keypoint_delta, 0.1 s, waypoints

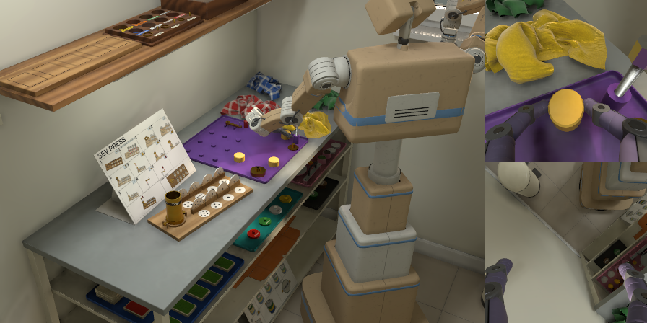R 873 958 2260, 0 100 0, -98 0 -19, 126, tips 0 -74 146, 0 74 147. L 195 1253 2247, 62 62 49, 62 1 -78, 38, tips 0 28 146, 0 -27 146. Base. Camera 1285, 0 53 85, 100 0 0

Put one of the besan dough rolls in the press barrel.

R500500500500500500500500500 L501480501491501512511501488t500492498i500511497 B500500500
